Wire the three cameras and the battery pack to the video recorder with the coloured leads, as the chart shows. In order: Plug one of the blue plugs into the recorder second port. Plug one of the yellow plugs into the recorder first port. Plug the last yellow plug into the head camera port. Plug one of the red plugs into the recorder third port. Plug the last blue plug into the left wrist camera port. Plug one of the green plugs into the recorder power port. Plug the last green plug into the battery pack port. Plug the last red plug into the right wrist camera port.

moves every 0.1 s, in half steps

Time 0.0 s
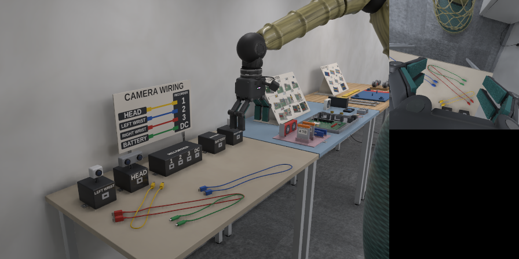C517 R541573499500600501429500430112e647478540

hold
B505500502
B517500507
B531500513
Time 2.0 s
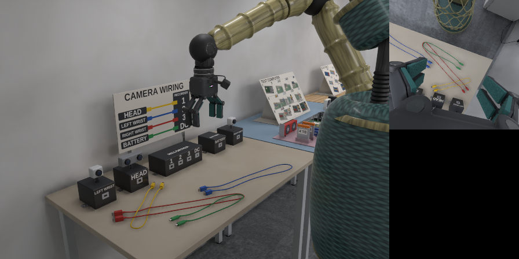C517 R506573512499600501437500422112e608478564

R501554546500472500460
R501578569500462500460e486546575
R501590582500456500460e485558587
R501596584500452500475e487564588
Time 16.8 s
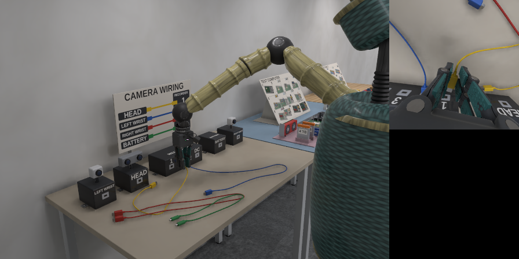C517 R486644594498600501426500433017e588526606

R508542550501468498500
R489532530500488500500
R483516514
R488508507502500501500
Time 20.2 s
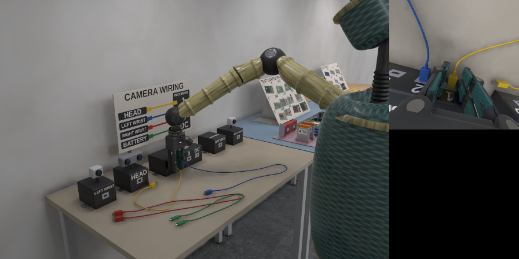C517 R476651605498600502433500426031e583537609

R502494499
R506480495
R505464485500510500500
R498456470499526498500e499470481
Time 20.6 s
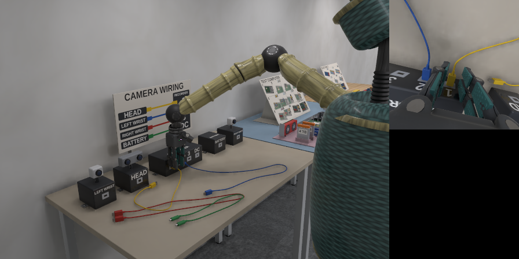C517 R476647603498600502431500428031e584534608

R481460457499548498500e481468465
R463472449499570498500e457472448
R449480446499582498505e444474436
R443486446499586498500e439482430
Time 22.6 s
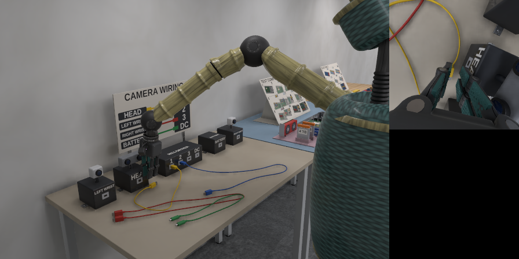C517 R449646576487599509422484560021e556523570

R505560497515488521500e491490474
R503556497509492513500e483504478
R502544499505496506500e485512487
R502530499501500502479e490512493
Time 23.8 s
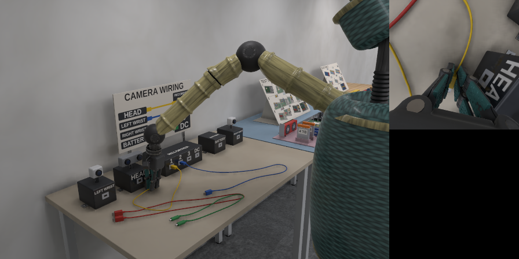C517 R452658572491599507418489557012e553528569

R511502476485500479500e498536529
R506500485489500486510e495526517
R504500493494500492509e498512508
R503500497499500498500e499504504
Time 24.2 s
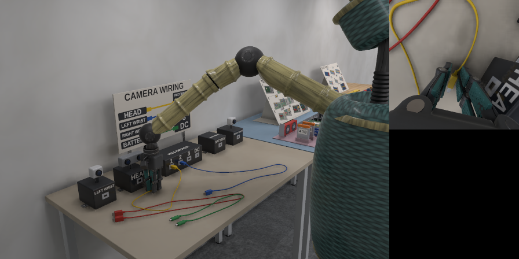C517 R453658569500600500418500557021e552533573

hold
R500496500
R500480500
R500462500500500500512
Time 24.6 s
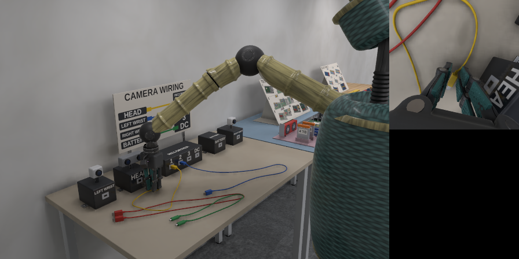C517 R453656569500600500418500557021e553532573

R501460498
R502472499
R502488499
R500494500
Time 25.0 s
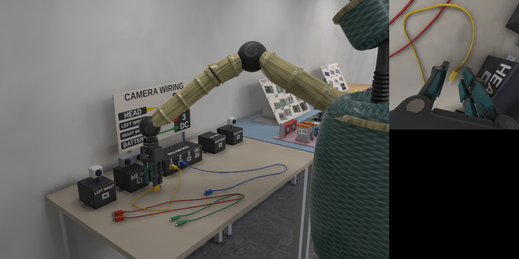C517 R454651569500600500418500557033e554528573

hold
R501498498
hold
hold
hold
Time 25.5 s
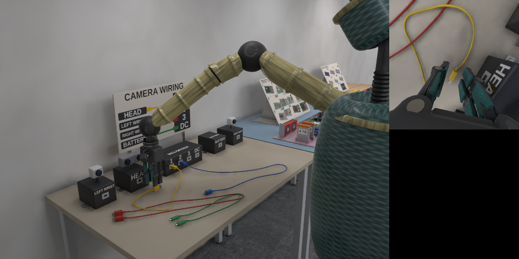C517 R454650568500600500418500557033e554528573

Re505510518
Re509520534
R501500502500500500488e510522536
R502504499503502505500
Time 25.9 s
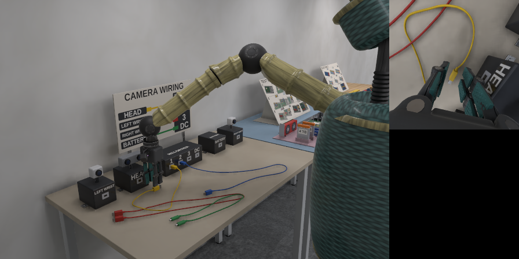C517 R454650569500600500418500557032e556531578

R504510495509508513500
R504514493515512519500
R507514492517512522500
R506514495517512520500
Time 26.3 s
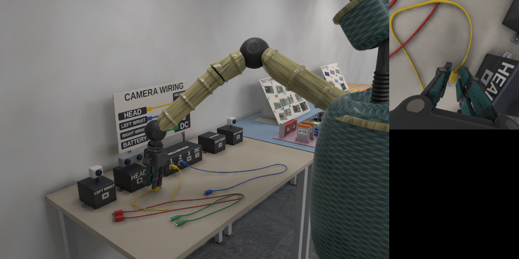C517 R454653567488599510423485562021e556524571

R506514495515512519500
R504514495516512517500
R504514495514510515500
R503514497511506512500
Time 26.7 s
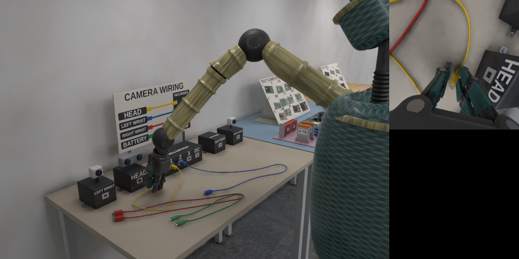C517 R455656566477595522431468566021e553516554

R502518499509502511500
R499514504507500506500
R493514508
R485514514497500495500
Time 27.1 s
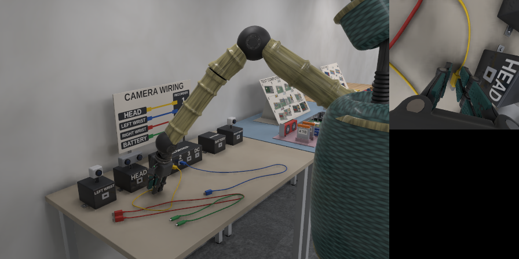C517 R455657566472592527434461564021e550515544

R482514518490500491500e503536576
R485516516486500485500e508548602
R488516511480500482495e508554602
R489516509478500481500e506560593
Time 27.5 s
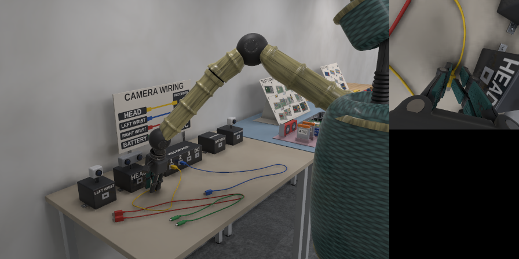C517 R452657569482596520431473567020e552522560

R489518509478498481500
R491522510477498481500
R491524508477500481490
R494524507482500484490
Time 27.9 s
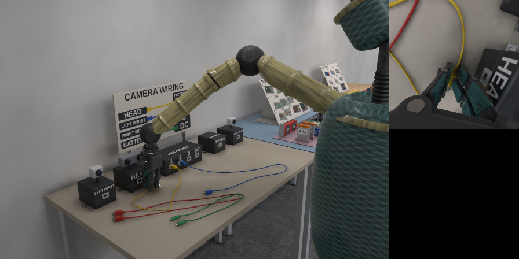C517 R451657571495600506429492570018e552534574

R498526501490498493491
R502526499496498501494
R503524497498500501493
R503524497498500501494
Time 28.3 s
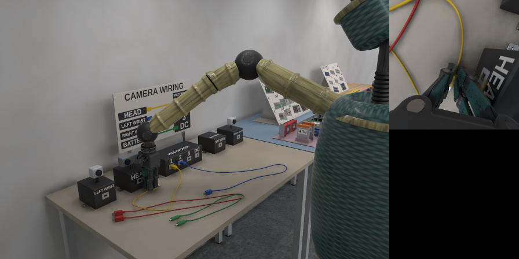C517 R450657571500600501429499570011e551536575

R502524499498500501495
R502524499496498499495
R502524499496498499500
hold
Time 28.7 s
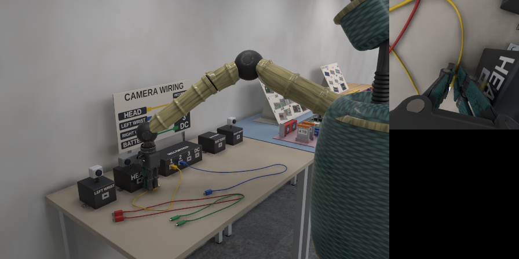C517 R450657571500600501428500570011e551537576

R502524499498500501500
hold
hold
R503512497
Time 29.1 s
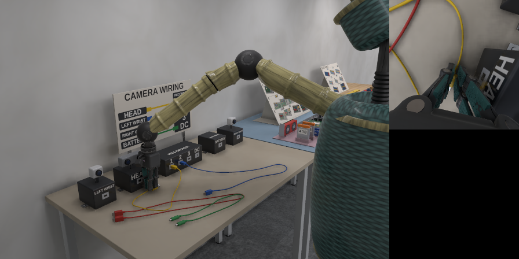C517 R450657571500600501429499570010e552536576

R503500497
R511500491498500499495e508494509
R518502482
R520506481
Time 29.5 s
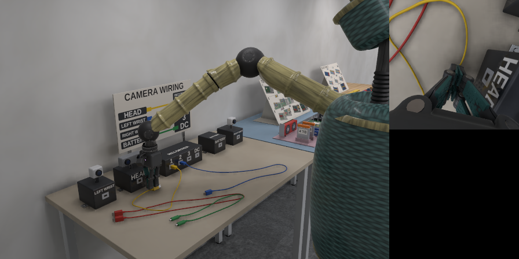C517 R453656569500600501429500570000e553534576

R517510484498498501522
hold
R506506495498500499500
hold
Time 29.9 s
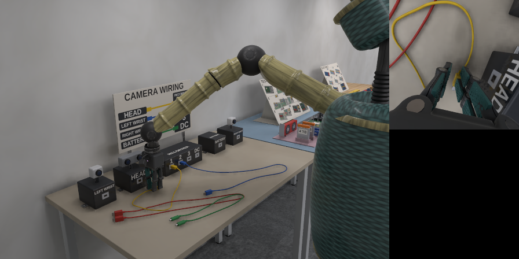C517 R454656568500600501428499570022e554532576

R500506500
R501494498
R501482498498500499510
R501470498
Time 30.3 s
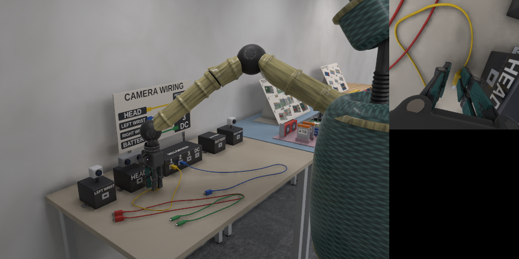C517 R454654567500600500429500570032e554531575

R502468499
R502480499
hold
hold
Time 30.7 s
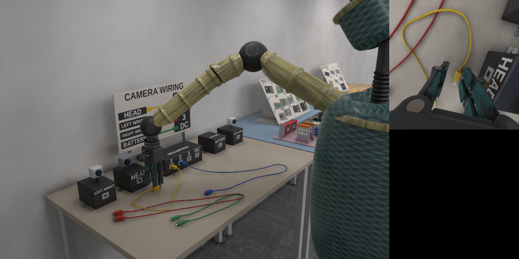C517 R455650567500600500428500570033e556528575

hold
hold
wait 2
R500510500510502509488e500484485
R501518498519502520500e499464460
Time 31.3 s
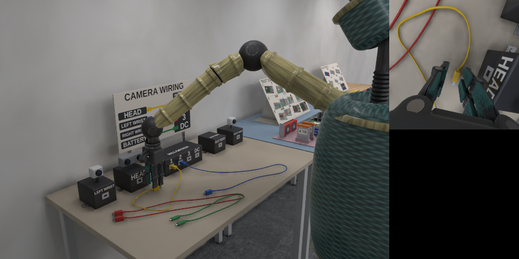C517 R455652567495600504429494570027e556527574

R502520494524504524500e494452434
R503520497526504524500e487452415
R502518499523504521500
R502518499520502518500
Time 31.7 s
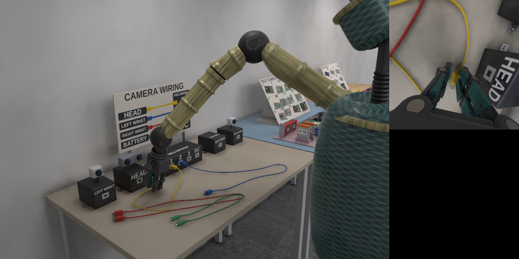C517 R455656567481596520433473569021e553518558

R503518497514502515500
R501518498511500512500
R496514505
R491514510
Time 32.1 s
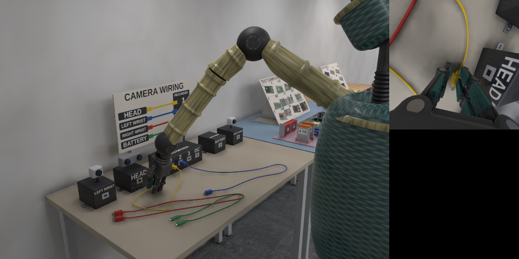C517 R455657567473592528436461566022e550515544

R485514516493500494500
R485516514489500488500
R491514510488500490500
hold
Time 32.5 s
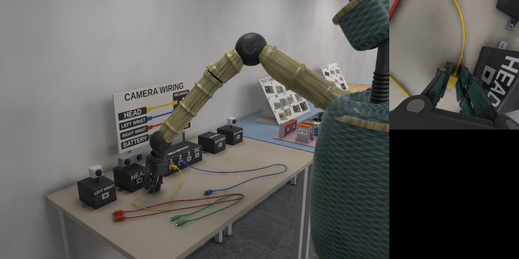C517 R452659570478595523434468569021e550520554

hold
hold
hold
R500502500500500500497
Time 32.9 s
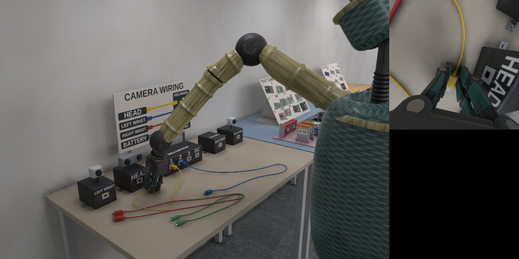C517 R452659570478595523434468569021e550520555

hold
hold
R504502507495500496500
R513502520485500487500e519528583
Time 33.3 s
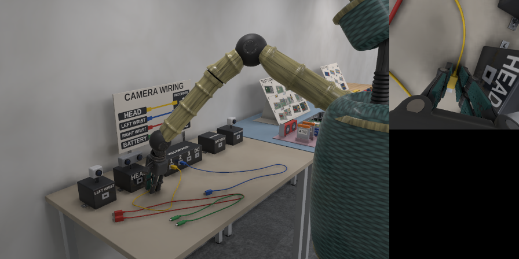C517 R453659571481596521434472569019e551521557

R511504526478500481500e522544602
R505504518479500479500e513554585
R498504506479500479500
R496504501479500479500
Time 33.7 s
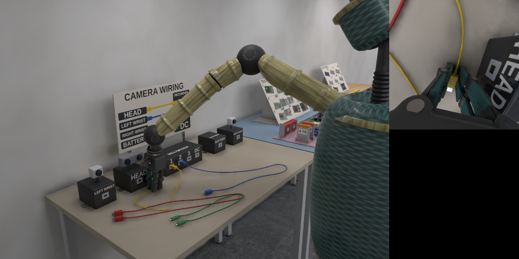C517 R454660574496600505431493572018e554531575

R497504503484500485500
R499502502
hold
R501500498500500500482
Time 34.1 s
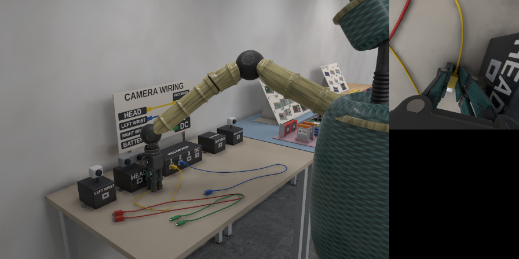C517 R454660574500600500431500572018e554537579

hold
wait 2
R501500498
hold
hold
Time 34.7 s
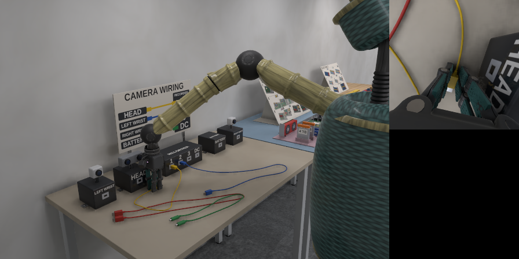C517 R454660574500600500431500573017e553537579

R501468498502494501500
R502436494502484501500e522466504
R506420485500458500500
R509430478500432500500
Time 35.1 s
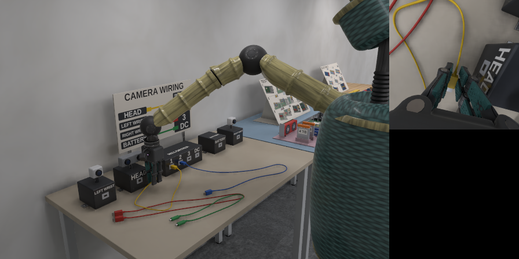C517 R454649572500600501421500561017e557531580

R509452476501418498500e522488519
R510470472502412499500e518500524
R510488472502412501500e514510525
R510496472500412500500e510514524
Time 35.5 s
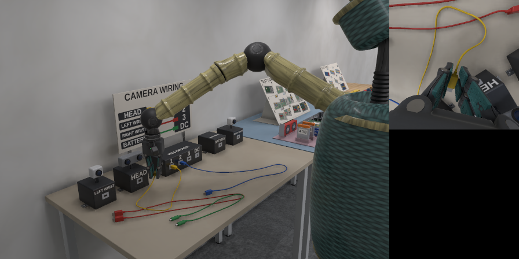C517 R456642567500600502400500502017e562530584

R508504473500412500500e505520524
R505510476502414501500e503524524
R496524484502418501500e497538524
R484532497501428502500e490546520
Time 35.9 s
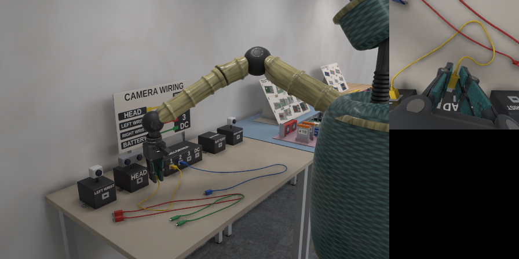C517 R457644562498600503419500441017e562536589

R478536510499456502500
R476530518500482500500
R482518513
R489508509
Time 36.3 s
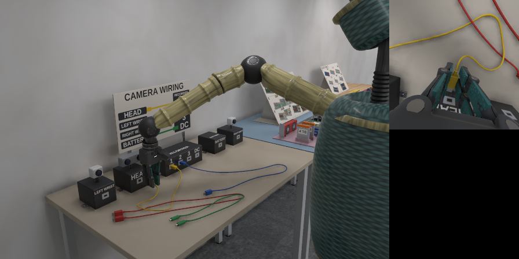C517 R453650565498600502433500426017e559543590

R494504505
R497500503
hold
hold
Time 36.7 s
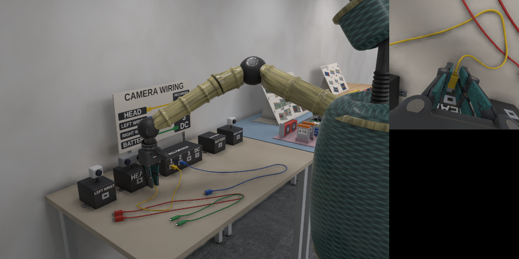C517 R451651566498600502433500426017e559544590

hold
R487500502501498502500
R474502505
R473502507
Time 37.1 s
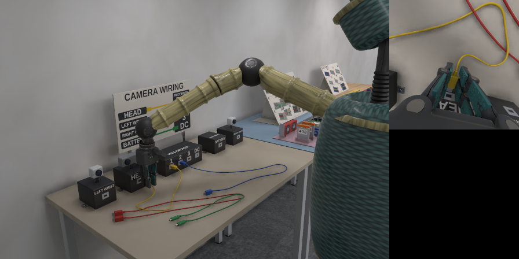C517 R449651566497600503434500425017e557545589

R481502509e492518500
R486500511
R489500509
R486498511
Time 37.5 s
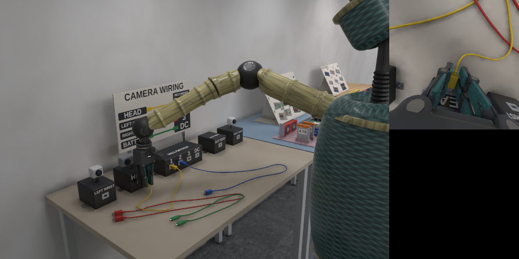C517 R445652569497600503434500425017e555548589

R484498512
R483498516
R483498516
hold
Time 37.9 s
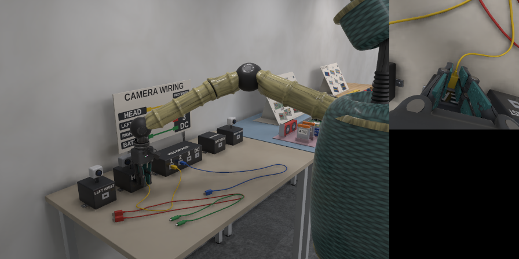C517 R443652570498600502434500425017e554550588

R489498509
hold
hold
R498498501
R502498499
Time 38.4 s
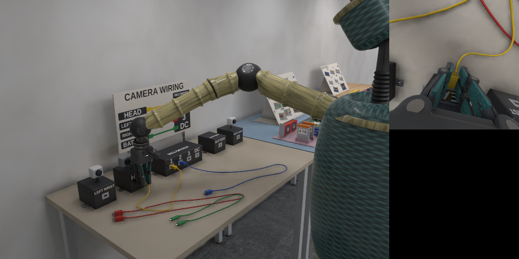C517 R443652571498600502433500426017e554550588

R503498497501500502500
hold
hold
R503498497500500500514
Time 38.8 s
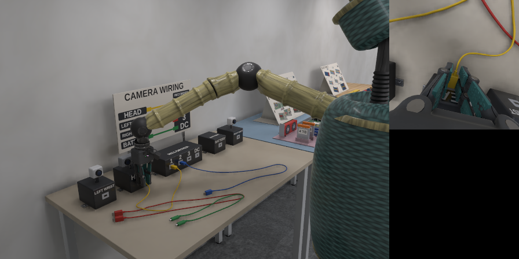C517 R443652571496600503433500425017e554549588

hold
hold
hold
R501494498
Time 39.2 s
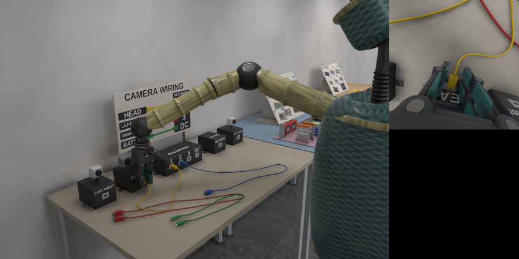C517 R443652570496600503433500425031e555549588

R504480495
R506466481500492500500e506482500
R504456457500478500500e506480495
R493464431499458498500e491494483
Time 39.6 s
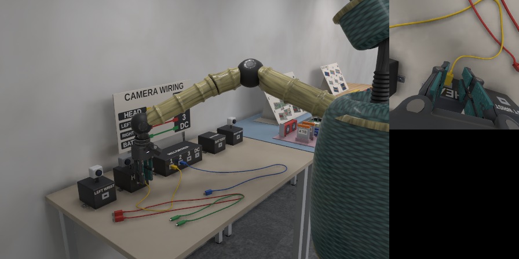C517 R444645566496600503439500421031e556545588

R473480407499434498500e468516466
R459494392499418498505e453532453
R454500388499412498500e448538443
R455504391501414498500e445544438
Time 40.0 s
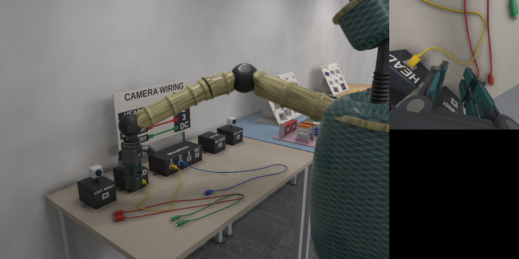C517 R436642544498600500491500400036e547550578

R458514394501418498500e446550434
R465528419501436498500e458546444
R480538455500464500500e472538467
R494532484500486500500
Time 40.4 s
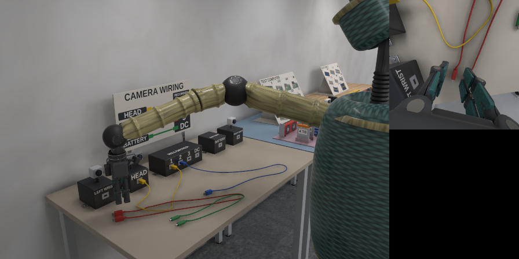C517 R428648527500600500536500407036e538560567

R499516498499496502500
R501506498
hold
R500500500500500500500
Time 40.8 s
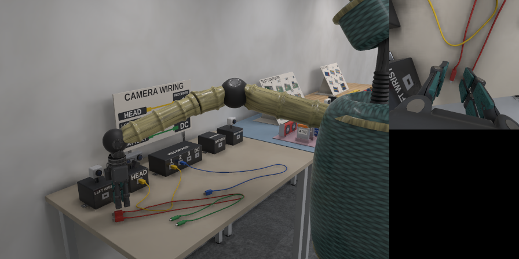C517 R428650526500600500538500408036e537561567

hold
hold
R498508506487500494485
R495516509474500488500
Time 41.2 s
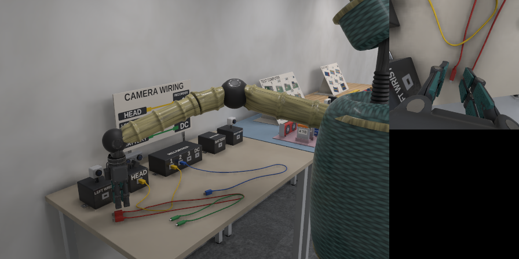C517 R428651527501600497539496408032e537564567

R494522515468500487500
R495520511468500487500
R496518507472502488500
R497518503476502491500
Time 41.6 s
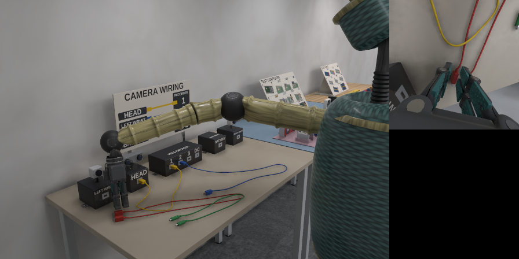C517 R427655529510597477537475411021e536577569

R499520504481500492500
R499518502487500494500
R503510490
R507506483500500500500e504508507
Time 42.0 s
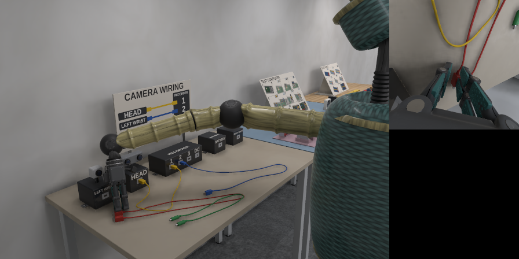C517 R427658529515592464535461415021e535583569

R508508479508500502500e505490506
R508510479515500506500e503476505
R507510483522500509500
R505508489524500509496
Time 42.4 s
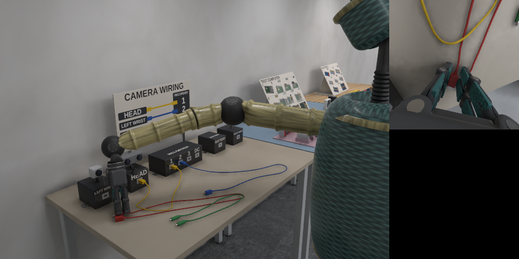C517 R429659525511596473536471411021e536579570

R505500491526500510500
R505498491528500512500
R504500493528500512500
R503502497526500512500
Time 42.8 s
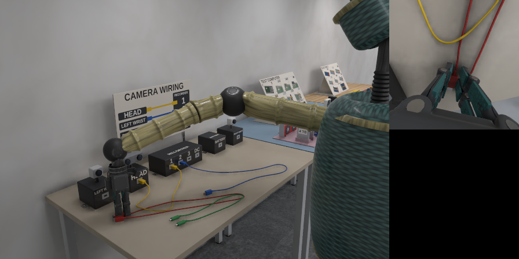C517 R429659523503600492538492408018e536569567

R501500498517500507500e498474485
hold
R500500500502500501500
R500500500500500500491
